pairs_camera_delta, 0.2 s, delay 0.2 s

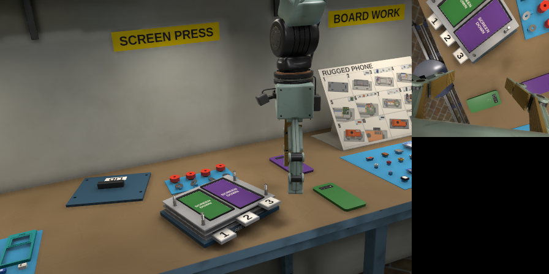R 219 97 910, 7 95 31, 15 -32 94, 153. Base. Camera 1277, -9 -95 -31

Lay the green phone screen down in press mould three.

position x=+95 y=+12 z=+16 rotation rx=-1.6 ry=-20.0 rz=-8.0 | base forward=+0 left=+0 turn_left=+0.0
